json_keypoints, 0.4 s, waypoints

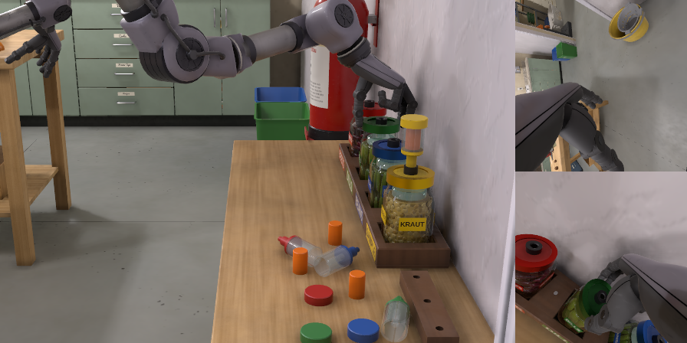R 611 -381 143, 1 1 -100, 78 -63 0, 66, tips 15 7 125, 24 87 126, 5 88 125, -11 40 61, -27 38 55. L 275 436 180, -48 48 -73, -88 -29 39, 96, tips 15 12 123, 26 -105 124, 5 -106 125, -16 -106 122, -40 -102 103. Base. Camera -479 -1228 507, 63 70 -33, 74 -67 0
{"right": {"points": [610.0, -382.7, 262.5, 577.2, -354.6, 142.6, 644.1, -408.3, 142.4], "thumb": [14.7, 6.6, 124.6], "index": [24.1, 86.5, 125.6], "middle": [5.0, 88.3, 125.3], "ring": [-11.4, 40.3, 60.8], "little": [-27.1, 37.5, 55.1]}, "left": {"points": [332.6, 379.0, 268.2, 223.8, 419.5, 202.6, 325.3, 453.0, 157.5], "thumb": [15.0, 12.0, 123.1], "index": [25.9, -105.4, 124.4], "middle": [5.0, -106.2, 125.3], "ring": [-16.1, -106.4, 121.7], "little": [-39.7, -102.0, 103.2]}, "base": [0.0, 0.0, 0.000]}

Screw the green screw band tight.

{"right": {"points": [610.0, -381.7, 261.3, 607.5, -345.8, 141.4, 612.7, -416.8, 141.1], "thumb": [16.4, 26.4, 123.5], "index": [23.1, 75.0, 125.4], "middle": [5.0, 75.7, 124.1], "ring": [-11.5, 41.5, 57.2], "little": [-27.1, 38.0, 52.8]}, "left": {"points": [332.2, 379.2, 268.1, 223.4, 419.6, 202.5, 324.9, 453.0, 157.4]}, "base": [-0.1, 0.0, 0.000]}
